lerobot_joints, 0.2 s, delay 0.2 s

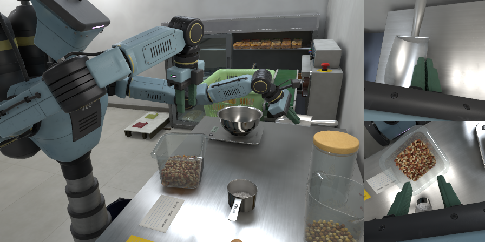R joints 112 2 -86 66 -63 99 -99, 439 54 245, -10 11 -99, 24 97 9, 46. L joints 72 20 -30 42 19 -70 171, 739 390 91, 61 24 -75, -9 -92 -37, 2. Torso joints 263. Camera 726 -614 498, -38 84 -38, 92 39 -7
{"right_j1.pos": 112.3, "right_j2.pos": 2.4, "right_j3.pos": -86.5, "right_j4.pos": 65.9, "right_j5.pos": -63.3, "right_j6.pos": 99.0, "right_j7.pos": -98.8, "right_grip.pos": 42, "left_j1.pos": 72.1, "left_j2.pos": 20.4, "left_j3.pos": -29.8, "left_j4.pos": 41.8, "left_j5.pos": 19.4, "left_j6.pos": -70.0, "left_j7.pos": 170.6, "left_grip.pos": 2, "t1.pos": 263.2}

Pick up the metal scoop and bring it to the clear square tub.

{"right_j1.pos": 110.5, "right_j2.pos": 4.8, "right_j3.pos": -85.0, "right_j4.pos": 58.5, "right_j5.pos": -58.9, "right_j6.pos": 99.0, "right_j7.pos": -91.5, "right_grip.pos": 42, "left_j1.pos": 76.9, "left_j2.pos": 21.1, "left_j3.pos": -30.2, "left_j4.pos": 50.1, "left_j5.pos": 25.2, "left_j6.pos": -78.3, "left_j7.pos": 164.5, "left_grip.pos": 0, "t1.pos": 262.7}
